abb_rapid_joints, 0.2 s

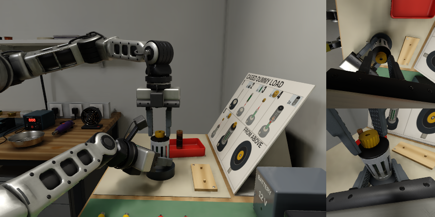R joints 56 36 -77 105 -159 33 47, 536 -2 45, 67 61 -42, 67 -74 0, 51. L joints 105 2 -108 56 -68 84 128, 536 1 124, 0 0 -100, 97 -22 0, 37. Torso joints 379. Camera 484 -568 319, 11 97 -22, 99 -11 -1
T_ROB_R: MoveAbsJ [56.0,36.4,-76.5,104.9,-159.1,33.1,46.6], vmax, fine, tool0;
T_ROB_R: g_MoveTo 50.9;
T_ROB_L: MoveAbsJ [105.0,1.7,-108.0,56.0,-67.8,84.3,127.9], vmax, fine, tool0;
T_ROB_L: g_MoveTo 36.7;
Set_torso [379.5];

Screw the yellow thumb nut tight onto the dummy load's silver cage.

T_ROB_R: MoveAbsJ [55.9,36.4,-76.6,104.9,-159.1,33.1,46.5], vmax, fine, tool0;
T_ROB_R: g_MoveTo 41.0;
T_ROB_L: MoveAbsJ [106.0,1.2,-110.2,55.8,-65.7,83.3,155.6], vmax, fine, tool0;
